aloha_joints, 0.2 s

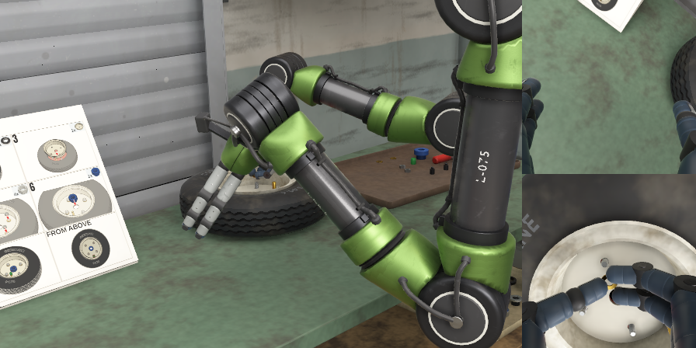R joints -20 42 67 -1 -66 170, 744 4 73, 9 -10 -99, -88 -47 -3, 1, tips 0 -10 129, 12 6 131, -12 10 131. L joints 24 -2 140 48 -93 105, 499 298 151, 58 10 -81, 43 -88 20, 126, tips 0 75 146, 12 -74 146, -12 -74 146. Torso joints 587. Base. Camera -339 933 505, 72 -63 -29, -67 -75 -4
[0.425, -0.041, 2.440, 0.840, -1.624, 1.841, 1.00, 0.000, 0.075, 0.146, 0.012, -0.074, 0.146, -0.012, -0.074, 0.146, -0.354, 0.740, 1.162, -0.013, -1.157, 2.963, 0.01, 0.000, -0.010, 0.129, 0.012, 0.006, 0.131, -0.012, 0.010, 0.131, 0.587, 0.000, 0.000, 0.000]

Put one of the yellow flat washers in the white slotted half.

[0.424, -0.041, 2.439, 0.839, -1.624, 1.841, 1.00, 0.000, 0.074, 0.146, 0.012, -0.074, 0.146, -0.012, -0.073, 0.147, -0.343, 0.753, 1.123, -0.005, -1.131, 2.952, 0.00, 0.000, -0.009, 0.129, 0.012, 0.007, 0.131, -0.012, 0.007, 0.130, 0.587, 0.000, 0.000, 0.000]
